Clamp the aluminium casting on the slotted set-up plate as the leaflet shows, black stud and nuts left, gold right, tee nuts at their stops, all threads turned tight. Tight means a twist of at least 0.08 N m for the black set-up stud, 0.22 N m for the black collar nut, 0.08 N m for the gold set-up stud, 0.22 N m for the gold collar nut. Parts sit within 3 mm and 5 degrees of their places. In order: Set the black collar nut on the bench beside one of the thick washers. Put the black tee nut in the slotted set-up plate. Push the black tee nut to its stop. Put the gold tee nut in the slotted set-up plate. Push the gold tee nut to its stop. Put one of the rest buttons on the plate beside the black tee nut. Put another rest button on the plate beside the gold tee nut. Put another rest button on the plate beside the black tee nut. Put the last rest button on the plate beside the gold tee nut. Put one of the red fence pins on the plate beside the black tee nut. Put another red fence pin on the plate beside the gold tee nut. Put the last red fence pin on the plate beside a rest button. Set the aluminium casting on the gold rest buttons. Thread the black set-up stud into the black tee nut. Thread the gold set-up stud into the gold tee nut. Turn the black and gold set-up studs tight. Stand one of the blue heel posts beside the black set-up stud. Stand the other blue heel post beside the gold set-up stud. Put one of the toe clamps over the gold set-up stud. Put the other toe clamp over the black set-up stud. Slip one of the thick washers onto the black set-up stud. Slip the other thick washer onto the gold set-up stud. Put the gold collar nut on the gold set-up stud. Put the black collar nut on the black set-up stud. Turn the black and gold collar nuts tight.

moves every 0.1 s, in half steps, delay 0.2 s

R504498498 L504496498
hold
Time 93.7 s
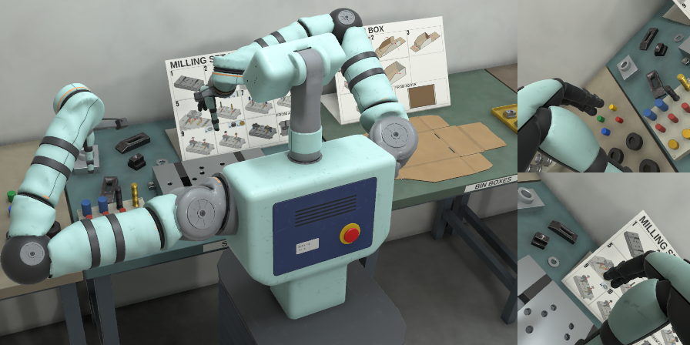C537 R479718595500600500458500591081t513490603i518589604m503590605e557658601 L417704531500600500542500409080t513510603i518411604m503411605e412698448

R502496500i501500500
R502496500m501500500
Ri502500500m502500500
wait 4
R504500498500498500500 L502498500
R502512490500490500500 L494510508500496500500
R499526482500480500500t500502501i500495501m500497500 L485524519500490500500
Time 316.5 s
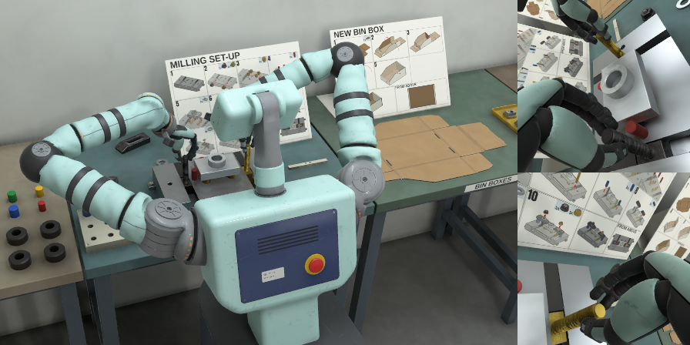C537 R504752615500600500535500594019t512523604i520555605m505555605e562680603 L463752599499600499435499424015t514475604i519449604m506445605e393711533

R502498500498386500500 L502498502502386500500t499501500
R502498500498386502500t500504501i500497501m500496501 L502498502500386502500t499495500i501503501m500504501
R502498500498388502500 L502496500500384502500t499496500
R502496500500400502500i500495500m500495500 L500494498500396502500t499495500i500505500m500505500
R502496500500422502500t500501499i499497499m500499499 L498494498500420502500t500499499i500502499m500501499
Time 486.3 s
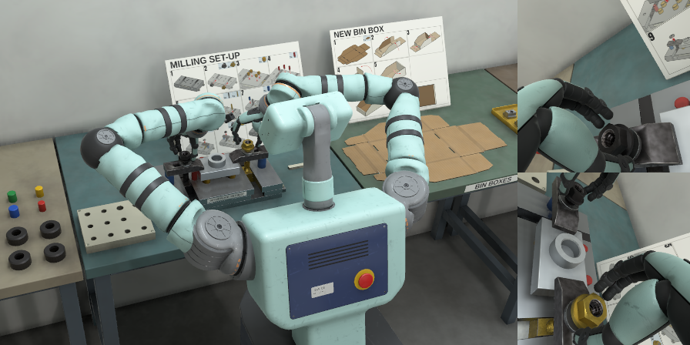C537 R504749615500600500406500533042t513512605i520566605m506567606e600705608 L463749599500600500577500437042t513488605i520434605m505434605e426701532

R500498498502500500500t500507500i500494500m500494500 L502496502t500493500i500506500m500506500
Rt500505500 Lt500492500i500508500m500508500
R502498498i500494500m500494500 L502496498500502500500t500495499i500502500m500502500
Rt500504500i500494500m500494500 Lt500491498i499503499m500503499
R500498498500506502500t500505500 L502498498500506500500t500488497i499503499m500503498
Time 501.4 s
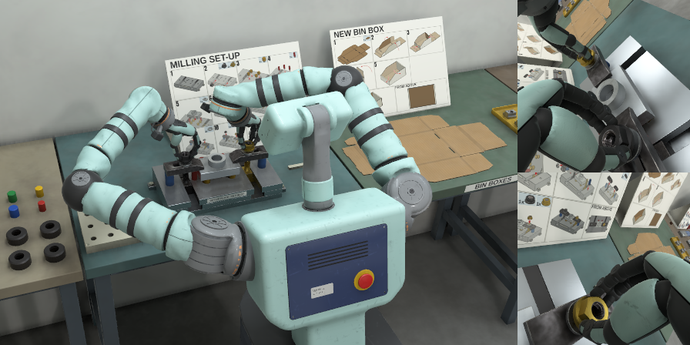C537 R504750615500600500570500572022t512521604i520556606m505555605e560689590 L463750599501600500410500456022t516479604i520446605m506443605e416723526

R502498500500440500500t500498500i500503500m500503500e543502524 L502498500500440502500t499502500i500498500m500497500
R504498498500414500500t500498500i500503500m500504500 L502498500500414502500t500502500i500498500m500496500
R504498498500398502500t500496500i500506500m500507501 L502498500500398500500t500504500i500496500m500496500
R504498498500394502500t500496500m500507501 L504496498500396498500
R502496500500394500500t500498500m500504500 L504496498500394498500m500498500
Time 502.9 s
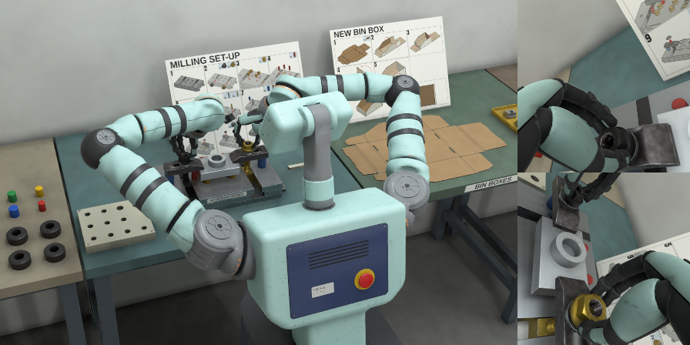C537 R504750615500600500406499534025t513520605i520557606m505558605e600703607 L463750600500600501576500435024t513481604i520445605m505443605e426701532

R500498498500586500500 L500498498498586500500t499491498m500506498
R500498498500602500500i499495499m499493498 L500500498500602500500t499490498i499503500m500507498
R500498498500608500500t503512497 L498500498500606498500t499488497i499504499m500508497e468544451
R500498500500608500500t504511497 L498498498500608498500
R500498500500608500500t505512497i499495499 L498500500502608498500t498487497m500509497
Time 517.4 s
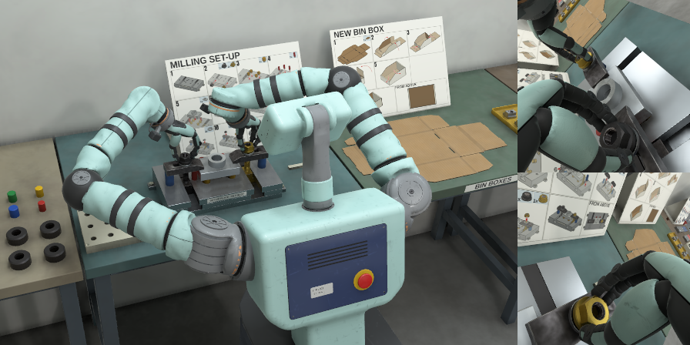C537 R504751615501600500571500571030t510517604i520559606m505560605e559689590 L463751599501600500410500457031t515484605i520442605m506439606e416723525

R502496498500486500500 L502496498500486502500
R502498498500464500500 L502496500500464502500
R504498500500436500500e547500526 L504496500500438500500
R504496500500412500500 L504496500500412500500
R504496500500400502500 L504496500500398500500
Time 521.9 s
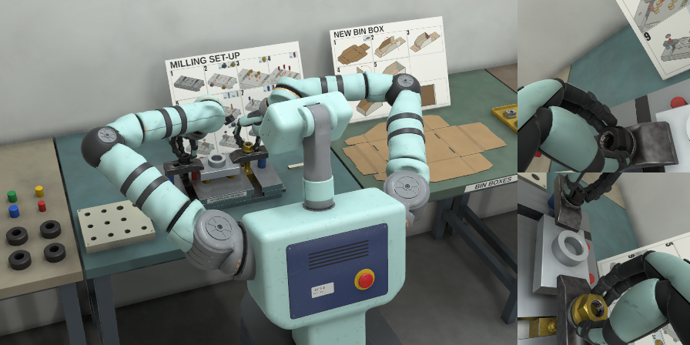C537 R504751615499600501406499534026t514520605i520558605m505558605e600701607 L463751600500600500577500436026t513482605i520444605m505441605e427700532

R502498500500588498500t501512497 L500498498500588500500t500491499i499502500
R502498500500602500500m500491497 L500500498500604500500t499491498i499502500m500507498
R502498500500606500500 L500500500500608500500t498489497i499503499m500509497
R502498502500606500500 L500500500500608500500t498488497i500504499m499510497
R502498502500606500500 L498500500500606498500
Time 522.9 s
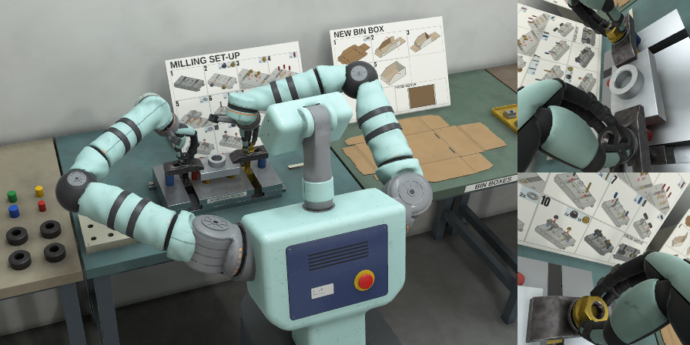C537 R504751615500600500542500591024t512520604i520556605m505557605e567687593 L463751599500600499430499429020t517478605i520446605m505443606e414720520

R504498496t500499500i500501500m500499500 Lt499500500i499500500m500499500
Rt500498500m500501500 L502500500t499501500i500499500m500499500
Rt500498500i500502500m500502500 Lt498502500i500498500m500498500
R502498498t500498500i500502500m500503500 Lt498503500i500497500m500497500
Rt500497500i500503500m500504500 Lt499504500i500496500m500496500
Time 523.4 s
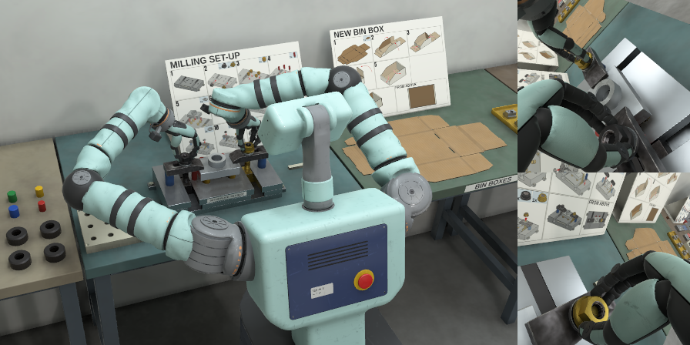C537 R504751614500600500571500571026t512519604i520557605m505558606e559689590 L463751599501600500409500458022t518479605i520446605m505442606e416723525

Rt500496500i500505500m500504500 Lt497506500i500492500m500495500
Rt500497500 Lt495506500
Rt501499500 Lt495504499
R504498498500494500500 L502496498500494500500t497500500
R504498498500476500500 L502496498500476502500t499499500
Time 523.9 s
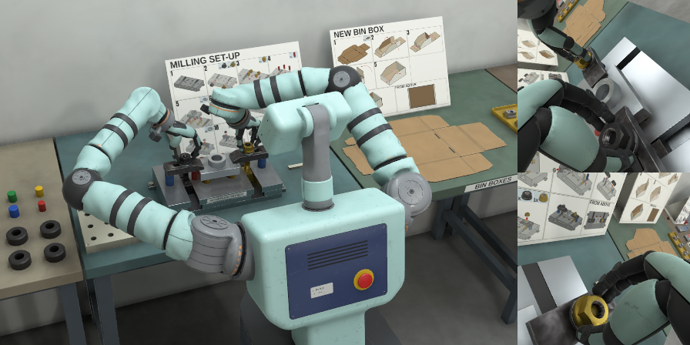C537 R504751614500600500571500571035t512515604i520562605m505563606e559688590 L463751599501600500409500458035t515485605i520438605m505437606e416723525

R502496500500452500500 L502496500500452502500
R502496500500424500500e553500528 L504496500500424500500t500499500
R502496500500404500500 L504496500500404500500
R504498500500396500500 L504496500502396500500
R504498500500394502500 L502496500502394500500
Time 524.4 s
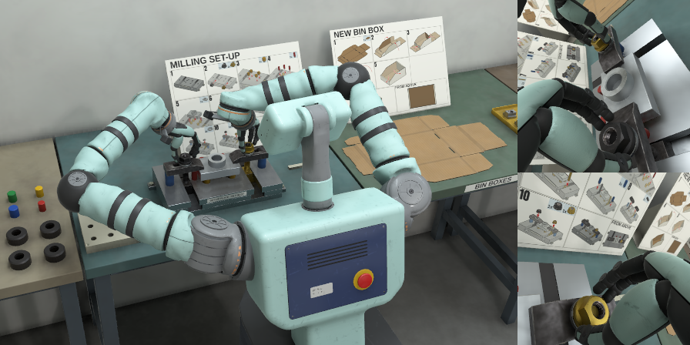C537 R504751615501600500541499591036t513515604i520563605m505564606e567687593 L463751599500600499430499429036t513486605i520437605m505436606e414720520

R502498500498394500500 L502496502500394500500
R502498502498396500500t500504500i500497500m500496500 L502496502500394500500t500496500i500502501m501504500e528460545
R502498502498396502500t500505500i500495500m500494500 L500496500500392500500t500495500i500508501m501506500
R502498500500400502500t500505500i500495500 L502496500500398502500t500495500i500505500
R502496500500418502500t500504500i500495500m500494500 L502496500500418502500t500501500i500507500m500506500
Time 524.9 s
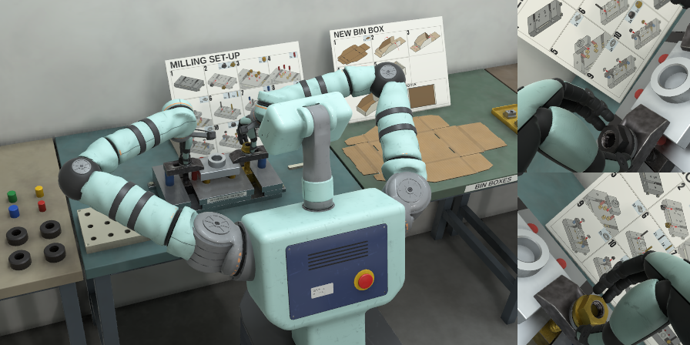C537 R504751615501600500446500584035t513516604i520563605m505563606e590692602 L463751600501600500521499402035t513485605i520437605m505437606e417710521

R502496502498444502500t500504500i500495500 L500496498500442502500t501497499i500502499m500502499
R500498500498472500500t500499500i500499500m500499499 L500498498500470502500t501491498i500504499m499503498
R500498498500498500500t500505499i499498499m500497498 L500498498498496500500
R500498496500524500500t500511498i499496499m500496498 L502498496498524500500t501491499m500504499
R502498498500548500500t500514496i499494498m500494498 L502498498500548500500t501491499i499503500
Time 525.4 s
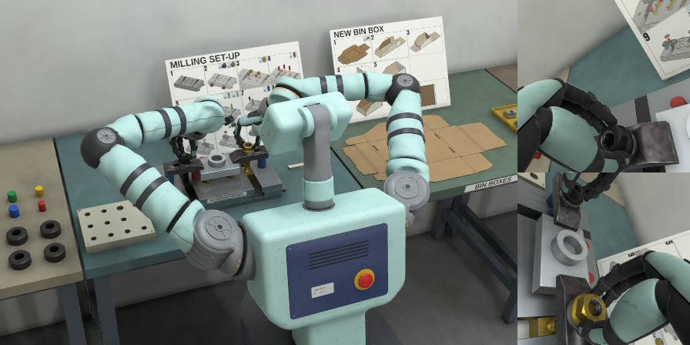C537 R504751615500600500406500534025t513519605i521557606m505557606e600701607 L463751600500600501576501435026t512482604i520445605m506442605e426700532

R502498498500576500500t501513497 L502498498500574500500t501490498i499504499m500506498
R500500498500596500500t502513497i499494499m499492498 L500500498500596500500t501489498i499505499m500507498
R500498498500606500500t503513497i499494499 L500500498500606498500t500487497i499506498m500507498
R500498498500608500500t504513497 L498498498500608498500
R500500500500608500500 L498498500500608500500
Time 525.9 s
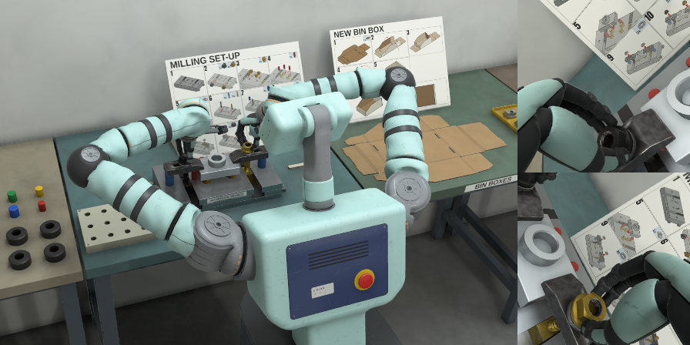C537 R504751615500600500437500577022t511522604i520556605m505556605e593694603 L463751600500600500533500406023t514480604i520445605m505443605e418709523

R500500500500608498500 L498500502500608500500
R498500500500608498500 L498500502500606498500t497487497m500507498
R498500500502604500500t506513497 L498500502500602498500
R500500500502584500500 L498500502500584498500t495487497
R500500502500558500500t505509498i499496499m500495498 L500500504500558498500t496491497i500503499m500505498e511514536
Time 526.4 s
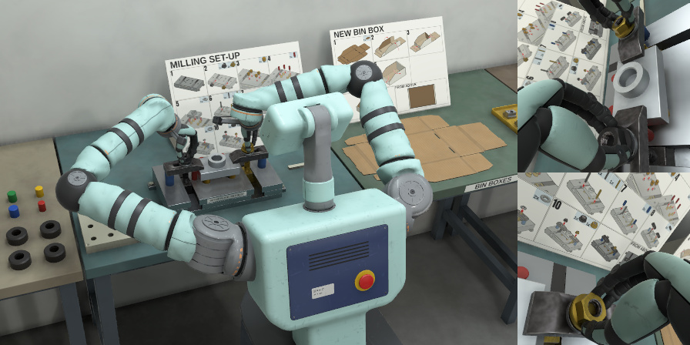C537 R505751615500600500532500595021t510522604i520555605m504555606e569687594 L464751599499600499437499422021t516479604i519447605m506443605e414719519

R500500502500530500500t501503500i500499500m500499500 L500500504500530500500t499498500i500501500m500502500
R500500502500504500500t500499500i500501500m500501500 L502500504500504500500t500501500i499500500m500499500
R500500502500476500500t500499500i500502500m500502500 L502500504500476500500t500502500i499499500
R500498502500450500500t501498500i500502500m500503500 L500500502498450500500t499502500i500498500m500497500
R502498500500424500500t501498500i500503500m500503500 L500498500498422500500t499502500i500498500m500497500
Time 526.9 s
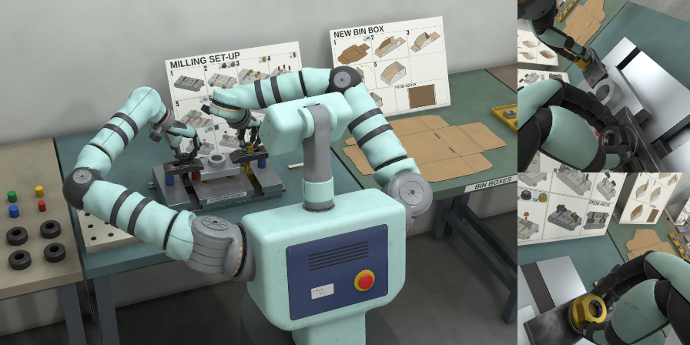C537 R504751615500600500570500572023t509521604i520555605m504556606e559689590 L463751599500600500410500457023t517480605i520446605m506443605e416722525

R502498500500404500500t502495500i500506500m500507500e573504537 L504498498500402500500t499504500i500494500m500495500
R504498498500396500500t503495500m501506500 L506498498500396500500t498505500i500493500
R504498498500394500500t503496500i500504500 L504496500500396500500t497504500i500493500
R502498500498394500500m501501500 L502496500502394500500i500497500
R502496500498392500500t501505500i500497500m500495499 L502496500502392500500t498495500i500503500m499504500
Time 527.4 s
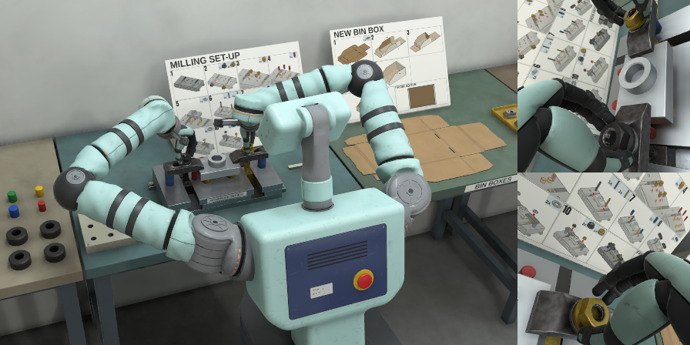C537 R504751615501600501503499600035t511515604i520561605m504563606e575688597 L463752600500600499463499407034t515485605i520439605m506437605e414715517

R502496498498392502500t500508500i500495500m500494499 L502496500500392500500t499493500i500510500m499506500
R502498498500398502500t500511500m500494500 L502496498500398502500t500494500
R502498500500418502500t500505500i500495500m500495500 L502496498500418502500t501500500i500504500m500506500
R502498502500442502500t500498500i500495500m500495500 L500496500500442502500t501496499i500499500m500502499
R500498500498470502500t499504499i500499500m500498499 L500498498498470502500t501492498i500501499m500503498
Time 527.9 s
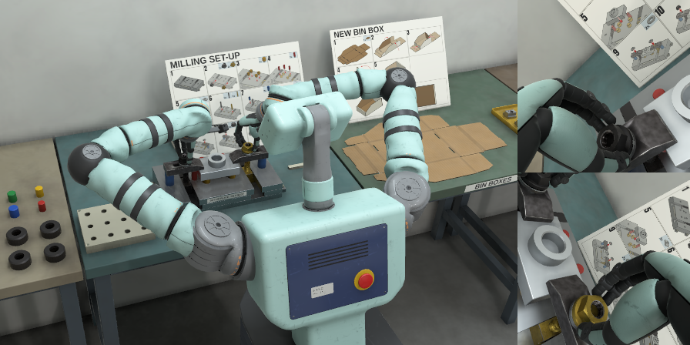C537 R504751615501600501418500558027t513519605i520559605m505559605e597697605 L463751600501600500557500418028t512483605i520443605m505441606e422705527

R500498498498498500500t500511497i500498499m500498498 L500498496498496500500t501490498i500503499m500504498
R500498498500524500500t501516496i499496498m500496498 L500498496500524500500t501491498
R500498498500548500500t501509498i499497499m500497499 L500498498500548500500t500491499i500503500m500506499
R500498498500576500500t502508499i499496500m500495499 L502498498500576500500t499494499i500501500m500505499
R500498498500596500500t503510498i499495499 L500498498500598498500t498493499
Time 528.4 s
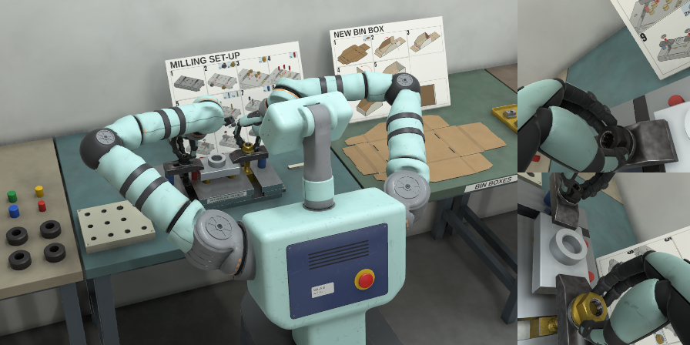C537 R504751615500600500409500541023t512521604i520557605m505558605e599700606 L463751600500600500571500430022t514479604i520446604m505442605e425702531

R500498498500606500500t503511498m500494498 L498500498500606498500t499492498i500501500m500506498e462546443
R500500498500608498500t503513497i499494499m500494498 L498500500500608500500t498490498i499502500m500507498
R500500500500608498500 L500500500500608500500t498489497i499503499
R500500500502608500500 L498500500500606498500t498488497m500508497
R500500500502608500500 L498500502500606498500t498487497i500505499m500510497
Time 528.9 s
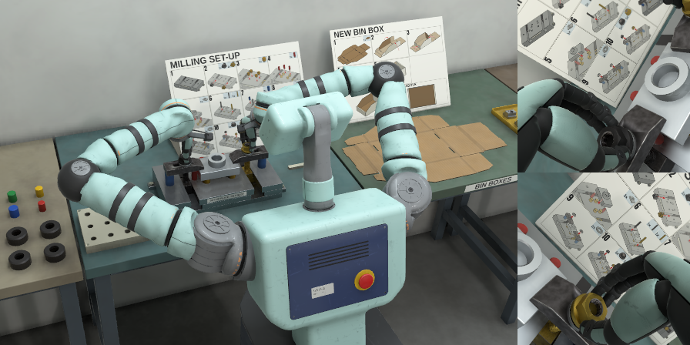C537 R504751615500600500472500596023t512521604i520556605m505557605e584690600 L463751600500600499492499400022t514479604i520447605m505442605e415713518

R500500502500602498500 L498500502502602498500
R500500502500584500500 L500500502502584498500t497487497
R500500500500560500500t504510498i500497499m500496498 L500500504500560500500t497491498i499503499m499507498
R502500500500530500500t502503500i500499500m500499500 L500500502500530500500t499498499i499501499m500502499
R502500498t501499500i500501500m500501500 L500500500t499501500i500499500m500499500
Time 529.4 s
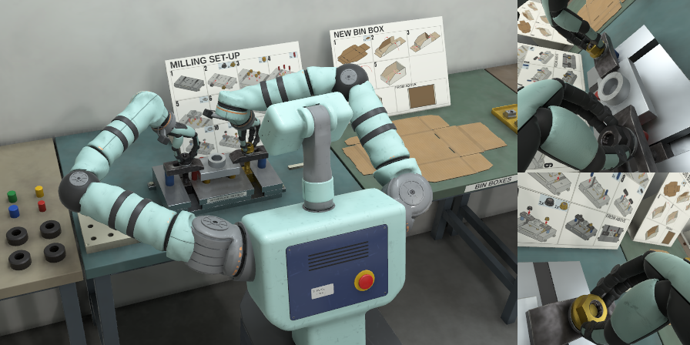C537 R504751615500600500561500579023t510521604i520555605m505557605e562688591 L463751599501600500416501446021t515479604i520447605m506443606e415722523

Rt501499500i500502500 Lt499501500i500498500m500498500
Rt501498500i500502500m500502500 Lt499502500i500498500m500498500
Rt501498500i500503500m500503500 Lt499503500i500497500m500497500
Rt501495500i500507500m500506500 Lt498506500i500492500m500495500
Rt502495500i500507500 Lt497506500i500491501
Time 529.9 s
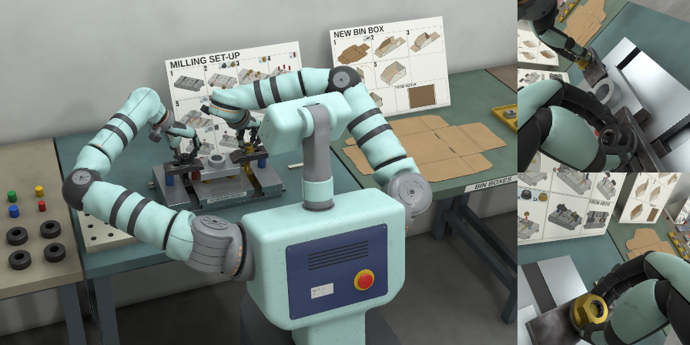C537 R504752614500600500571499571027t510519604i520557605m505558605e559689589 L463751599501600500410501457025t516481604i520445605m506441606e416723525

R502496498t502496500i500504500 Lt497504500i500492501
R502496498500494500500t502500500 L504496498500496502500t498500500i500497500
R502496498500474500500t501501500 L504496498500476502500i500500499
R504496500500452500500 L502496500500452500500i500501500
R504496500500426500500 L502496500500424500500
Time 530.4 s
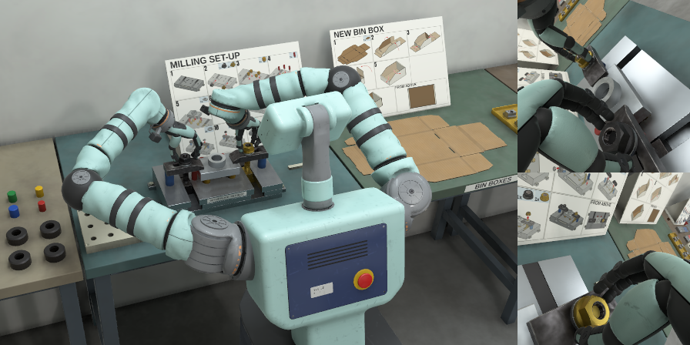C537 R504752615501600500569500572038t512514604i520564605m505564605e559688589 L463751599500600500410500456038t513487604i520435606m506436606e416722525

R504496500500404502500 L504496500500404500500
R504498500500396502500e586514543 L504496500500396500500
R502498500500394500500 L504496500500394500500
R502498502500394500500 L502496502500394500500e517462521
R502498500498394500500t500503500i500496500m500497500 L500496502502394500500t500497500i500504500m500504500
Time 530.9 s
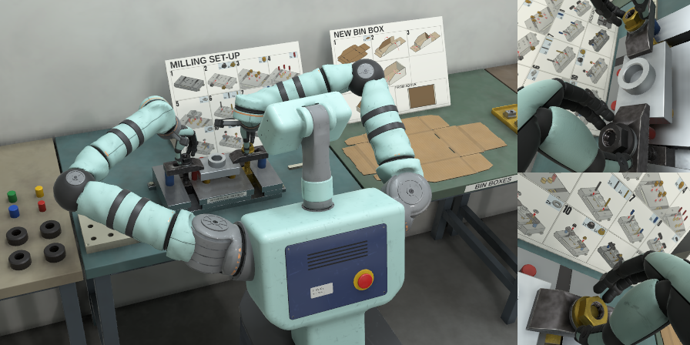C537 R504752615500600501503499600037t513515604i520564605m505564605e576687596 L463751599500600499462499407036t513485604i520436606m506436606e414716517

R502496500498394500500t500505500i500495500m500495500 L502496500500392500500t500495500i500506500m500506500
R502498500498400502500t500505500i500495500m500495500 L502498498500396500500t500495500i500506500
R502498502500420502500t500505500i500495500m500495500 L502496500500418502500t500501500i500506500m500506500
R502498502500444502500t500504500i500495500m500495500 L500496500500442502500t500498499i500502499m500502499
R500498500498472502500t500502500i500498500m500499500 L500498498500470502500t501492499i499502499m499503499
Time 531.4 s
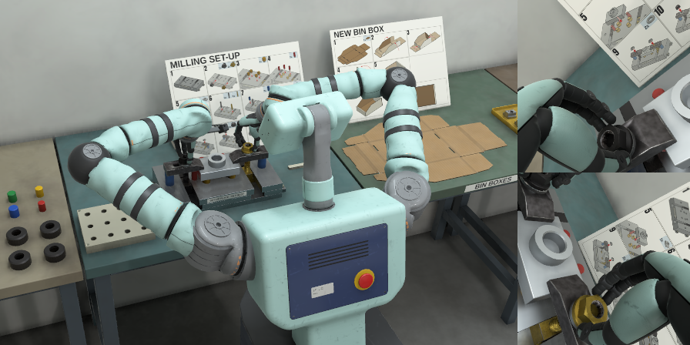C537 R504752614501600501418500557029t513518605i520560605m505560605e597697605 L463752600501600500557499418028t513482605i520441606m506441606e422704527

R500498498498498500500t500507498i499497499m500498499 L500498496498496502500m499502499
R500498498498524500500t500513497i499495499m500496498 L500498496498524500500t501491499i500502500m500503499
R500498498500548500500t500511497i499495498 L500498498500548500500t501491498i500503499m500505498
R500498498500576498500t500511497i499493498m500493497 L500500498500576500500t499490498i500504499m500507498
R502498500500596500500t500511497m500492497 L502500498498598498500t499489497
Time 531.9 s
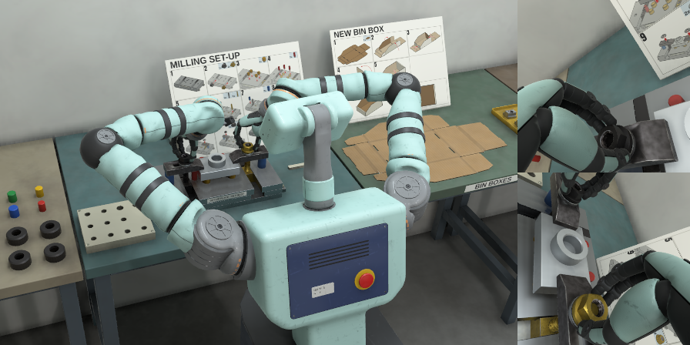C537 R504752615500600500409500541025t513521604i520558606m505558606e599700606 L463751600500600500571500430025t514481605i519445605m505442605e425701531

R502498500500606500500t501512497 L500500498500606498500
R502498500500608500500t501514497 L500500500502608500500t498487497i499504499m500508498
R502498500500606500500 L500500500500608500500
R502498500500606500500 L500500500500606498500
R504498502500608500500 L500500502500608498500
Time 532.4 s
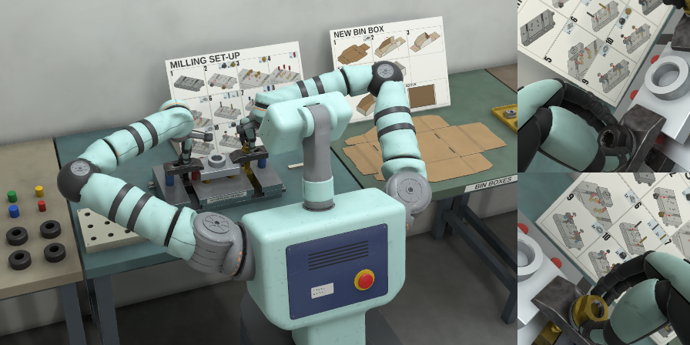C537 R504752615500600500473500596024t512520604i520556605m505558605e583689600 L463751600500600500493500400024t514480604i520445605m505442605e415713518

R504498500500602498500 L500500502500604500500
R504498500500582498500 L504500502500584498500e512522546
R504498500500556500500t502510498i499497499m500495498 L504500500500558498500t499491498i500504499m500505498
R504498498502526500500t501503500i500499500m500498500 L504498500500530500500t500497500i500501500m500501500
R504498500502502500500t500499500i500501500m500501500 L504500500500504500500t500501500i500499500m500499500
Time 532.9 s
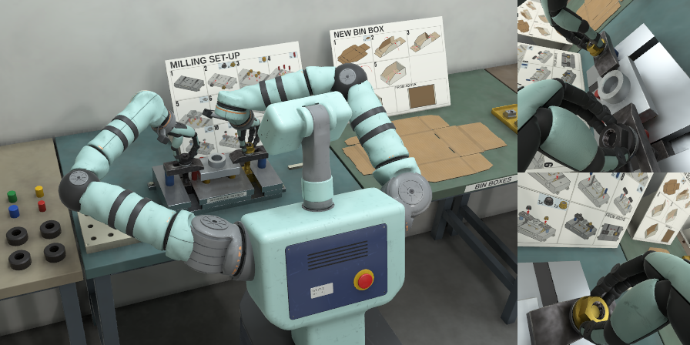C537 R504752615501600500562500579024t511520604i520556605m505558605e562688590 L463751600500600500416500446023t513480604i519445605m505443605e415721523

R502498500500476500500t500498500i500501500 L504500500500476500500t500501500i500498500m500498500
R502498500500450500500t500498500i500502500m500503500 L502498500500452500500t500502500i500498500m500497500
R504498500500422500500t500498500i500503500m500503500 L502498500500424500500t500502500i500497500m500497500
R504496498500404500500t500496500i500505500m500505500 L504498500500402500500t500504500i500495500m500496500
R504496498500396500500t501497500i500505500 L504496498502396500500t500504500
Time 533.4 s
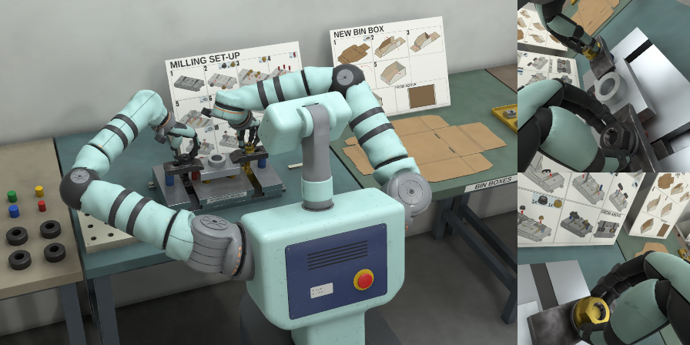C537 R504752615501600500556499583028t511518605i520557605m505559605e563687591 L463752600500600499419500441027t513482605i520443605m505441605e415720522

R502498498498392502500t501498500e590526545 L504496498502396500500
R502498498498392502500t501500500 L502496500500394500500t500501500m500498500
R502498500500394500500t501506500i500497500m500496500 L502496502500392500500t500495500i500502501m500504500
R502496500500394500500i500496500m500495500 L502496500500392500500t500494500i500503501m500505500
R502496498500398502500t500506500i500496500m500495500 L500496498500398500500t500494500i500504501m500505500
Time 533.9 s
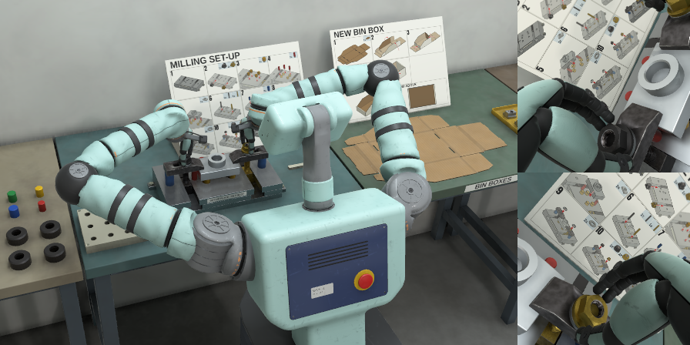C537 R504752615501600500455500589036t512514605i520563605m505564605e590692602 L463752600501600499512499401036t513487605i520439605m505437605e417709521

R502496500500418502500t500505500i500496500m500495500 L500496498500418502500t500500499i500506500m500505500
R500496500498442502500t500505500i500496500m500495500 L500496500500442502500t500497499i500502499m500502499
R500498498498470502500t500501500i500498500m500501500 L500498498500470502500t500493499i500502499m500502499
R500498498500498502500t500505499m500498499 L502498496498496502500t501492499i500502499m500503499
R500498498500524500500t500511497i499496499m500496498 L502498496498524500500t501491499
